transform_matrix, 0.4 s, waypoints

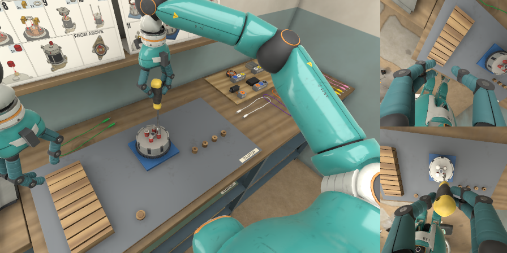R 562 -114 313, -2 -1 -100, 16 -99 0, 23, tips 0 -21 145, 12 21 146, -12 19 147. L 478 209 292, 0 0 -100, 50 -87 0, 30, tips 0 24 145, 12 -23 147, -12 -23 147. Base. Camera 130 133 692, 50 -47 -73, -60 -79 9
right matrix: 0.988 0.156 -0.017 0.562 0.156 -0.988 -0.006 -0.114 -0.017 0.003 -1.000 0.313; gripper: 0.023; thumb: 0.000 -0.021 0.145; index: 0.012 0.021 0.146; middle: -0.012 0.019 0.147
left matrix: 0.868 0.496 -0.004 0.478 0.496 -0.868 0.000 0.209 -0.003 -0.002 -1.000 0.292; gripper: 0.030; thumb: 0.000 0.024 0.145; index: 0.012 -0.023 0.147; middle: -0.012 -0.023 0.147
base: 0.000 0.000 0.000

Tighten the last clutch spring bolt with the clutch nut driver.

right matrix: 0.844 -0.537 -0.017 0.564 -0.537 -0.844 -0.003 -0.114 -0.013 0.012 -1.000 0.310; gripper: 0.008; thumb: 0.000 -0.008 0.141; index: 0.012 0.011 0.143; middle: -0.012 0.008 0.143
left matrix: 0.868 0.496 -0.004 0.479 0.496 -0.868 0.000 0.209 -0.003 -0.002 -1.000 0.292; index: 0.012 -0.022 0.147
